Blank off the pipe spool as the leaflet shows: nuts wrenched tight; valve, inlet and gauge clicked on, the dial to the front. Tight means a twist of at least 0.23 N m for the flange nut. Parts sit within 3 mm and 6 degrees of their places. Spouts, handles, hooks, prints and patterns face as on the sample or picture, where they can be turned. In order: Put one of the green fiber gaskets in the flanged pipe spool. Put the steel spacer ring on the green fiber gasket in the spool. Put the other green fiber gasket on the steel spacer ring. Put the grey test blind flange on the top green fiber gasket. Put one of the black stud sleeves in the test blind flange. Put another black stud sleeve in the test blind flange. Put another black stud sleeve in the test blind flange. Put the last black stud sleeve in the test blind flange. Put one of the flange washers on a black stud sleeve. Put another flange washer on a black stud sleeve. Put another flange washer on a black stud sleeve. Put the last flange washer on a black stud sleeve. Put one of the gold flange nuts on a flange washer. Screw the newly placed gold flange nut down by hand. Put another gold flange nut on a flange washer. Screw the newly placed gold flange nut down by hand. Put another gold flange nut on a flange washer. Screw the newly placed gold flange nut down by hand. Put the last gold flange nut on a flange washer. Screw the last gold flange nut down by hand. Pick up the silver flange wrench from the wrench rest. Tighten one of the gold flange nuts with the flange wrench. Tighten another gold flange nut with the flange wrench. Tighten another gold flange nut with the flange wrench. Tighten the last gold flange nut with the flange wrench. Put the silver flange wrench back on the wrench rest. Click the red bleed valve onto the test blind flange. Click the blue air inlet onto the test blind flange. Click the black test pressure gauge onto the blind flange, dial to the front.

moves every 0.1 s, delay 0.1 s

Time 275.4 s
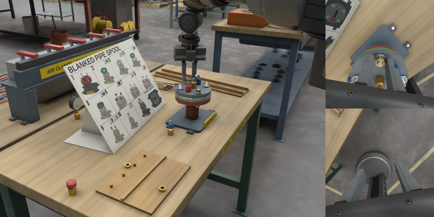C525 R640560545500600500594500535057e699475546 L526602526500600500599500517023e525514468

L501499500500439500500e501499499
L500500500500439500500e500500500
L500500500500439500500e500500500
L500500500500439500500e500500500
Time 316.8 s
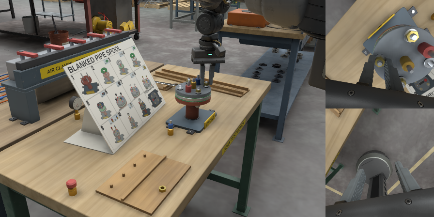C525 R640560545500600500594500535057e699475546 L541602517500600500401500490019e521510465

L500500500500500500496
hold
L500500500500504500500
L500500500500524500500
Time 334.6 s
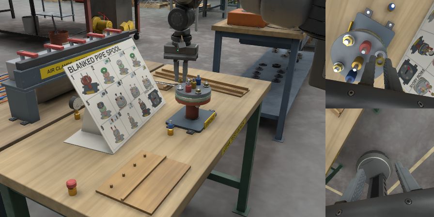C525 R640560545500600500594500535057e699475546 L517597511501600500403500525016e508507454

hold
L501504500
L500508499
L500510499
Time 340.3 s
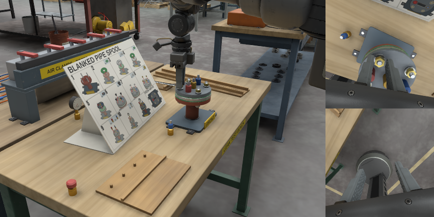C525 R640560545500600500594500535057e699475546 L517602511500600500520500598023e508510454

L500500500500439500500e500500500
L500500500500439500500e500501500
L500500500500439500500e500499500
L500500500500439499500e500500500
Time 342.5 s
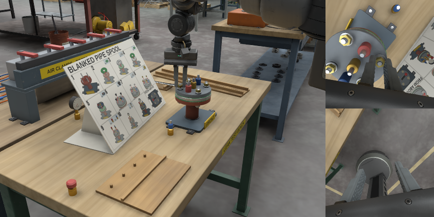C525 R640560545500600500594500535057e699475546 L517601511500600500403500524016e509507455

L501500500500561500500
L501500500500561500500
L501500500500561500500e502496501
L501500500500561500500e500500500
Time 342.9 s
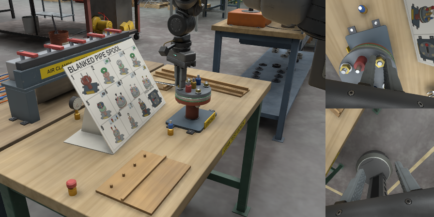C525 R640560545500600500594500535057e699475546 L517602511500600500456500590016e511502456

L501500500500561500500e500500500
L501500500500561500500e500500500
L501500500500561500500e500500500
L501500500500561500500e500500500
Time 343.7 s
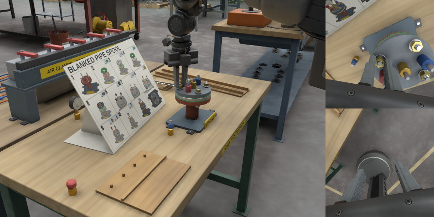C525 R640560545500600500594500535057e699475546 L517602511500600500596500528016e511502456

L501500499500561500500e499503500
L501500500500561500500e498503499
L501500500500561500500e500500500
L501500500500561500500e500500500
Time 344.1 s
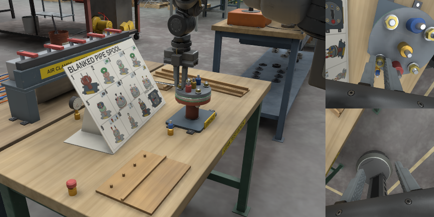C525 R640560545500600500594500535057e699475546 L517602511500600500583500444016e511502456

L501500500500562500500e500500500
L501500500500561500500
L501500500500558500500
L500500500500537500500
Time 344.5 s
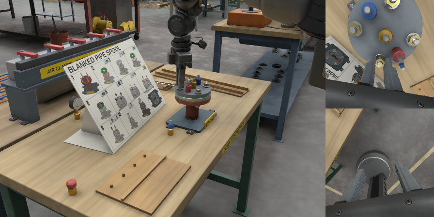C525 R640560545500600500594500535057e699475546 L517602511500600500511500401016e511501456

L500500500500514500500
hold
hold
L501500500500500500510
L501500500500500500507
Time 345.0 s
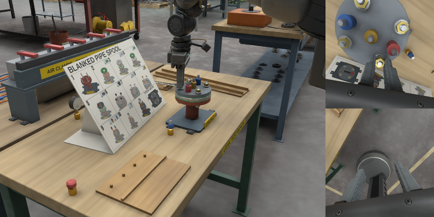C525 R640560545500600500594500535057e699475546 L517602511500600500478500402016e513499457

hold
hold
L499500499500496500500
L499500499500476500500
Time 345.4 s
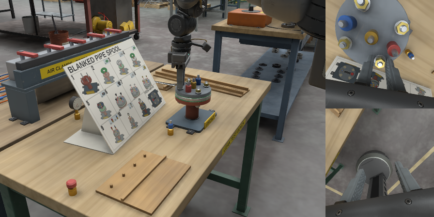C525 R640560545500600500594500535057e699475546 L517602511500600500478500402023e513499457

L499500500500454500500
L500500500500441500500
L500499500500439500500
L500500500500439500500
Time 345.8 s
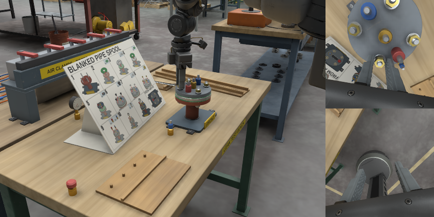C525 R640560545500600500594500535057e699475546 L517602511500600500532500405023e511503456

L500500500500439500500
L500500499500439500500
L500500500500439500500e498509499
L500500500500439500500
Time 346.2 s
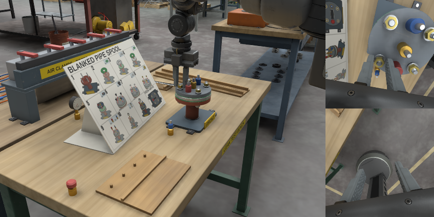C525 R640560545500600500594500535057e699475546 L517602511500600500593500464023e508509455

L500500500500439500500e500501500
L500500499500438500500e501497500
L500499500500438500500
L500500500500439500500e500501500
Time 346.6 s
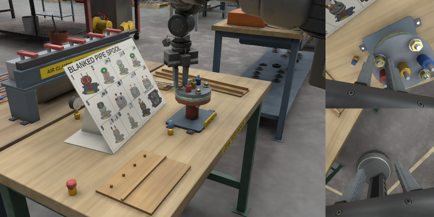C525 R640560545500600500594500535057e699475546 L517602511500600500588500548023e508510454

L499499500500439500500e501497501
L500500500500440500500e501498501
L501501499500439500500e500501500
L500500500500439500500e500500500
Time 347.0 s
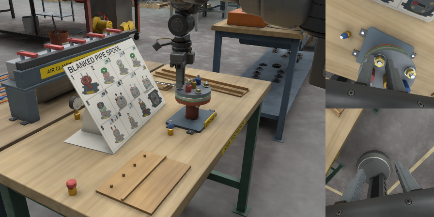C525 R640560545500600500594500535057e699475546 L517602511500600500520500598023e508510454

L500499500500438500500e500499500
L500500500500439500500e500500500
L500500499500439500500e500501500
L500500500500439499500e502498501
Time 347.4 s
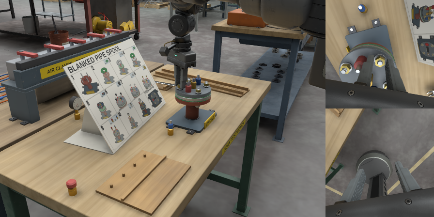C525 R640560545500600500594500535057e699475546 L517602511500600500437500578023e508510454

L500500500500439499500
L500500500500439500500e500502500
L500500499499443500500e501497501
L500499500500463500500
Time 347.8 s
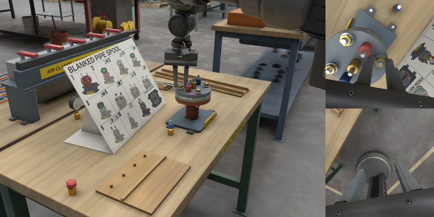C525 R640560545500600500594500535057e699475546 L517602511500600500400500503023e508511454

L500500500500485500496
hold
hold
L500500500500500500496
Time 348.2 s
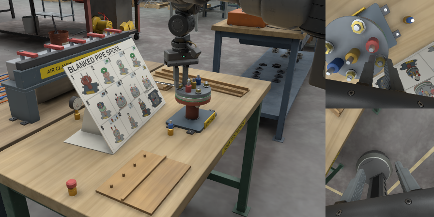C525 R640560545500600500594500535057e699475546 L517602511500600500405500470019e508510455

hold
L501499500500500500496
hold
hold
L501500500500504500500
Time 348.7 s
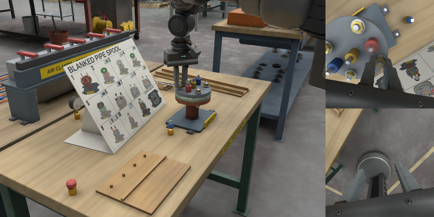C525 R640560545500600500594500535057e699475546 L517602511500600500405500470016e508510455

L501500500500524500500e502492501
L501500500500547500500
L501500500500559500500
L501500500500561500500e505485502
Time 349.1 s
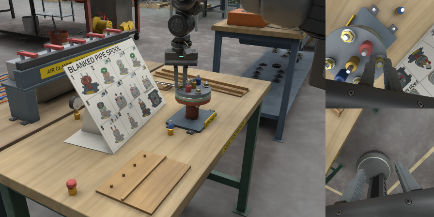C525 R640560545500600500594500535057e699475546 L517602511500600500401500513016e509508455

L501500500500561500500
L501500500500561500500e504491502
L501500500500562500500e502496501
L501500500500561500500e500500500
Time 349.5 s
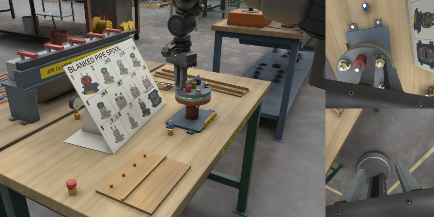C525 R640560545500600500594500535057e699475546 L517602511500600500446500584016e511503456

L501500500500561500500e501501501
L501500500500561500500e499503500
L501500500500561500500
L501500500500561500500e500500500
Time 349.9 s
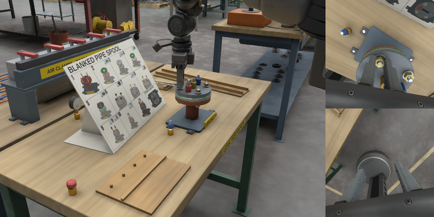C525 R640560545500600500594500535057e699475546 L517602511500600500530500595016e511503456

L501500500500561500500e499501499
L501500500500561499500e499501499
L501500500500561500500e500500500
L501500500500561500500e500500500
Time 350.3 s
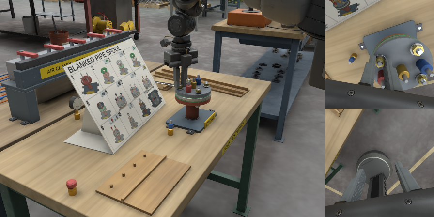C525 R640560545500600500594500535057e699475546 L517602511500600500592500538016e511502456

L501500500500561500500e499500499
L501500500500561500500e500500500
L501500500500562500500e500500500
L501500500500562500500e500500500
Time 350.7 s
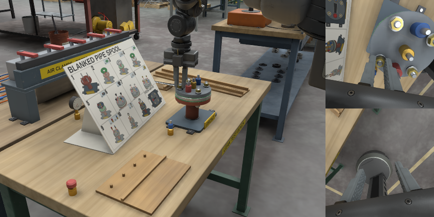C525 R640560545500600500594500535057e699475546 L517602511500600500589500454016e511502456

L501500500500561500500e499503500
L501500500500561500500
L501500500500561500500
L501500500500557500500
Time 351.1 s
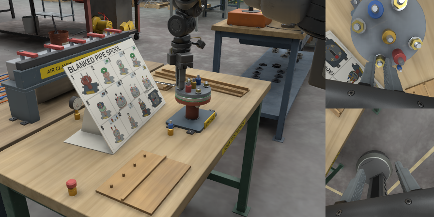C525 R640560545500600500594500535057e699475546 L517602511500600500522500402016e511502456

L501500500500537500500
L501499500500515500500
hold
hold
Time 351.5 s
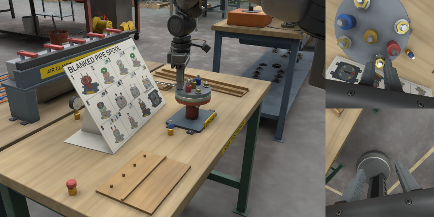C525 R640560545500600500594500535057e699475546 L517602511500600500478500403016e513498457

hold
L501499500500499500510
L501499500500500500507
hold
hold
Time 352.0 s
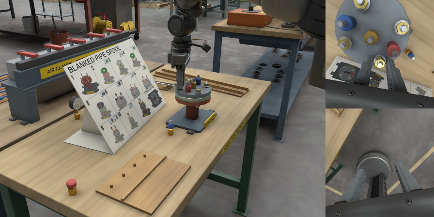C525 R640560545500600500594500535057e699475546 L517602511500600500478500403026e513498457

L499500499500486500500
L499500500500463500500
L500500500500446500500
L500501500500440500500
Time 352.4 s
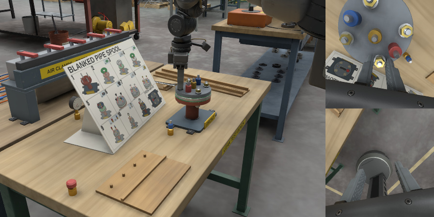C525 R640560545500600500594500535057e699475546 L517602511500600500500500400023e512500457

L500500499500439500500
L500500500500439500500
L500500500500438500500
L500501499500439500500
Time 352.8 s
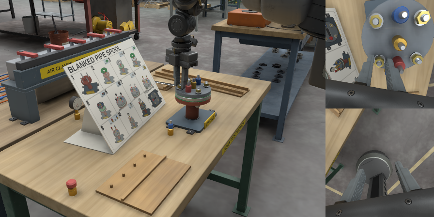C525 R640560545500600500594500535057e699475546 L517602511500600500576500435023e510506456

L500500500500440500500
L500499500500439500500e497506498
L500500500500439500500e500499500
L500500500500439500500e500499500
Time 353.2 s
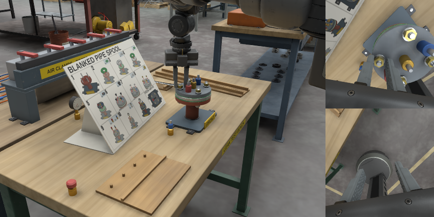C525 R640560545500600500594500535057e699475546 L517602511500600500599500516023e508511455

L500500500500439500500e500500500
L500500499500438500500e499499499
L499499500500438500500e500499500
L500500500500439500500e500500500
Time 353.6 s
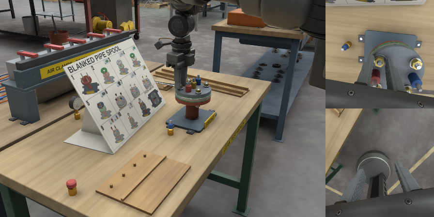C525 R640560545500600500594500535057e699475546 L517602511500600500551500586023e508511454

L500500500500439500500e500499500
L500500500500439500500e500500500
L500499500500438500500e500499500
L500501499499439500500e501500501
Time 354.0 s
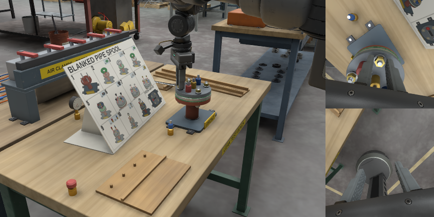C525 R640560545500600500594500535057e699475546 L517602511500600500466500594023e508510454

L500500500500439500500e500501500
L500499500500439500500e500500500
L501500499500439500500e500500500
L500500499500439500500e500500500
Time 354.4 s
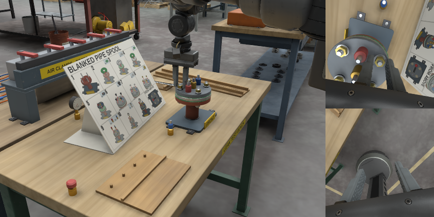C525 R640560545500600500594500535057e699475546 L517602511500600500406500535023e508511455

L500501500500451500500
L500500500500475499500
L500500500500493499496
hold
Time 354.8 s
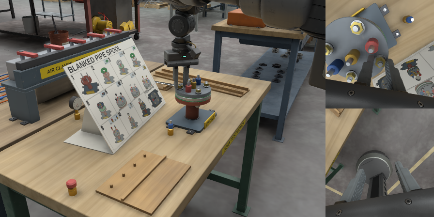C525 R640560545500600500594500535057e699475546 L517602511500600500404500471023e508512455

hold
L500500500500500500496
hold
L501500500500500500496
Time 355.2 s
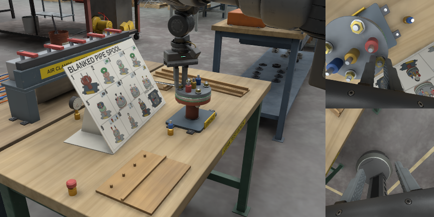C525 R640560545500600500594500535057e699475546 L517602511500600500405500470017e508512454

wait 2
L501500500500513500500
L501500500500536500500e503490502
L501500500500554500500
L501500500500561500500
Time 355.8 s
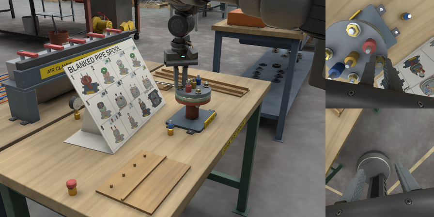C525 R640560545500600500594500535057e699475546 L517602511500600500400500491016e508510455

L501500500500561500500e505485502
L501500500500561500500
L501500500500561500500
L501500500500562500500e503492501
